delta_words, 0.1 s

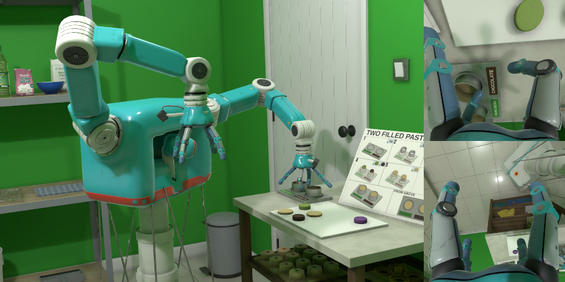R -45 228 1327, 0 100 0, 54 0 84, 126, tips 0 -73 123, 72 0 123, 0 72 123, -72 0 123. L 322 467 1897, 1 100 0, -45 1 -89, 57, tips 0 35 116, 93 0 111, 0 -35 116, -96 0 108. Base. Camera 531, -1 14 99, 100 5 0

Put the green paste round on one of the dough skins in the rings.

R right 0 L left 15 down 2 near 46 tipaway 0 open 1t500500500i503500497m500500500r500500501 B500500500
